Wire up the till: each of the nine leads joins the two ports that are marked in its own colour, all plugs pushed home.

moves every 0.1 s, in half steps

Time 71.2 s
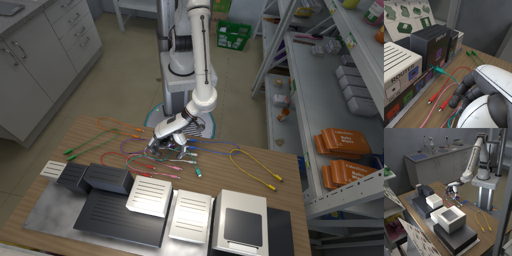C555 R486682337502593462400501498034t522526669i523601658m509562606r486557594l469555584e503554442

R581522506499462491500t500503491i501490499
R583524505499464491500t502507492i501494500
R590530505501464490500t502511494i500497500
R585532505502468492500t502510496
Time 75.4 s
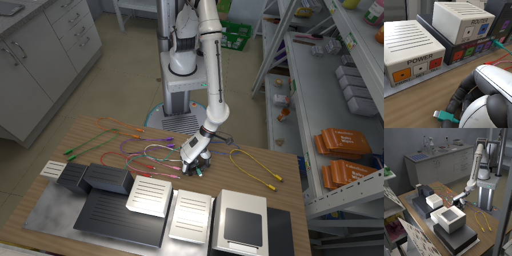C555 R518703329523594473410511458001t524550653i526583656m509561594r486558584l470558576e511563429

R495452503t503522489i505477486m500501497r499501497l500501497
R474436515500502500500t502519491i504480488m500501497r499501497l500501497
R449440524498506501500t502515494i503483491m500501497r500501497
R425458528498510501500t502513495i501485492m500502498r500502498l500501498
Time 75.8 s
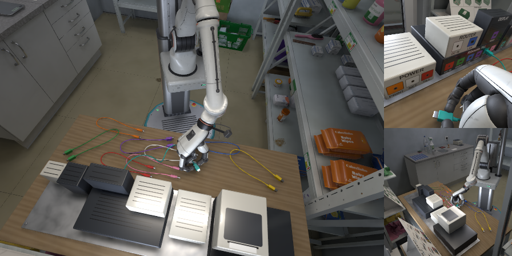C555 R512692331522593472409510460000t524551653i528583657m509562590r486559580l469559572e507557437

R412480527499514503500t503516493i501482490
R404492526499516503500t504519491i504480488r499502500
R405494523498516504500t504521490i505477486l500500501
R404496518498516504500t504524488i503475484
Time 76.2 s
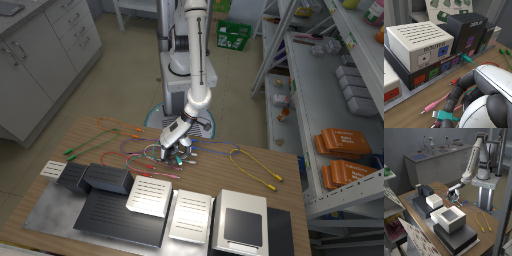C555 R493689336518593469405508470001t525551653i530582657m509564589r485561579l469560572e501554442

R403498517498518504500t504525487i502474482
R403498517499518506500
R405498516497518507500i505474483l501499500
R402498515496520505500
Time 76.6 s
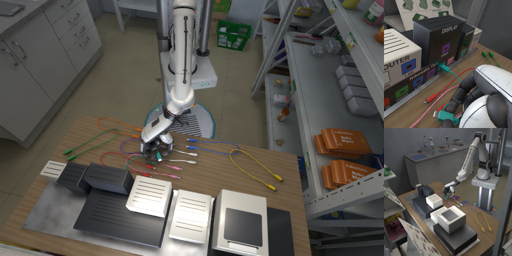C555 R472689339512593466402506482001t523551653i526582657m509564589r485561580l468560572e496553443

R404500514496520505500
R402500512497520507500
R402500512499520506500
R404502511499520506500
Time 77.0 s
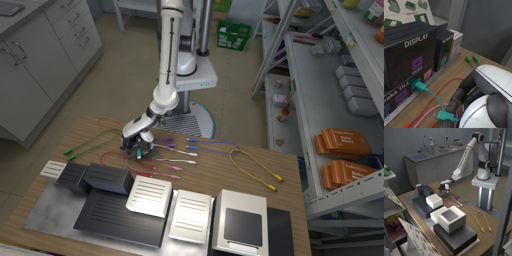C555 R450689342505593463400503495001t523551653i526582657m509564589r485561580l469559572e490554441

R402504512497520507500
R403506510497518507500
R403506507496518505500
R404510504498516504500
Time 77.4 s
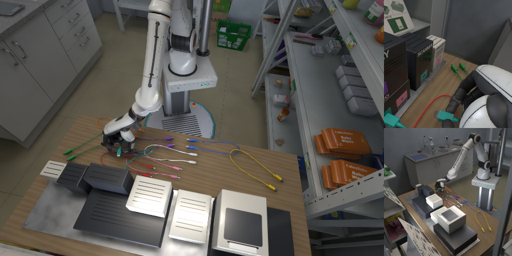C555 R431690344498592462400501507001t523551653i526582657m509564589r485561580l469559572e483557438

R406516500498516504500
R410524488499514506500
R420528474499512506500
R448520465498508504500
